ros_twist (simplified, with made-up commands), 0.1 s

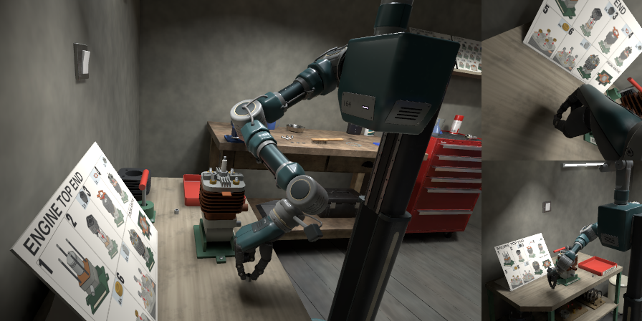R 390 170 841, 0 -1 -100, 99 -12 0, 2, tips 17 34 124, 16 57 126, 7 45 62, -10 43 56, -22 42 51. Base. Camera 574 645 1265, -26 -92 -30, -97 23 12

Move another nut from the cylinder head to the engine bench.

twist: {linear: {x: 0.004, y: 0.007, z: -0.058}, angular: {x: -0.01, y: -0.03, z: 0.04}}
gripper: {position: 0.000}
thumb: {thumb_x: 0.000, thumb_y: 0.000, thumb_z: 0.000}
index: {index_x: 0.000, index_y: 0.000, index_z: 0.000}
middle: {middle_x: 0.000, middle_y: 0.000, middle_z: 0.000}
ring: {ring_x: 0.000, ring_y: 0.000, ring_z: 0.000}
little: {little_x: 0.000, little_y: 0.000, little_z: 0.000}
cmd_vel: {linear: {x: 0.000, y: 0.000}, angular: {z: 0.00}}
